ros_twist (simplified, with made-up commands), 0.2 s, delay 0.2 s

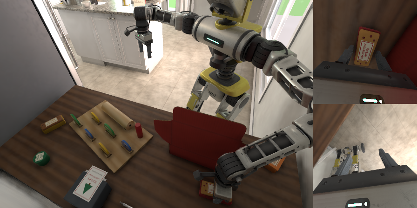R 310 -300 1053, 0 0 -100, 0 -100 0, 80. L 449 417 840, -1 0 -100, -77 -63 0, 65. Base. Camera 715 487 1519, -35 -61 -71, -84 55 -6

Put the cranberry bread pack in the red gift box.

right_twist: {linear: {x: 0.000, y: 0.000, z: 0.000}, angular: {x: 0.00, y: 0.00, z: 0.00}}
right_gripper: {position: 0.080}
left_twist: {linear: {x: 0.001, y: -0.002, z: -0.004}, angular: {x: 0.00, y: 0.02, z: 0.00}}
left_gripper: {position: 0.059}
cmd_vel: {linear: {x: 0.000, y: 0.000}, angular: {z: 0.00}}
